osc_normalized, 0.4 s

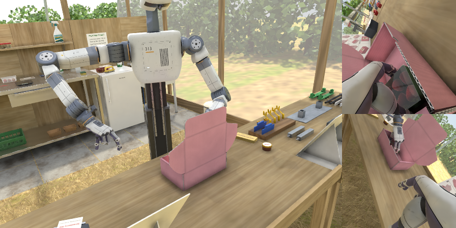R 438 -312 139, 12 4 -99, 43 90 9, 96, tips 15 -12 123, 24 104 125, 6 106 125, -10 40 67, -22 39 60. L 523 119 26, 28 12 -95, -41 91 0, 84, tips 15 4 125, 23 -97 126, 6 -94 126, -10 -42 56, -22 -42 51. Base. Camera 1471 -194 669, -92 17 -36, 21 98 -7

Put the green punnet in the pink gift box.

[0.000, 0.000, 0.000, 0.000, 0.000, 0.000, -1.00, 0.000, 0.000, 0.000, 0.000, 0.000, 0.000, 0.000, 0.000, 0.000, 0.000, 0.000, 0.000, 0.000, 0.000, 0.000, 0.000, 0.000, 0.000, 0.000, 0.000, 0.000, -0.92, 0.001, 0.035, -0.002, 0.000, -0.019, 0.000, -0.001, -0.042, 0.000, 0.000, 0.000, 0.000, 0.000, 0.000, 0.000, 0.000, 0.000, 0.000]
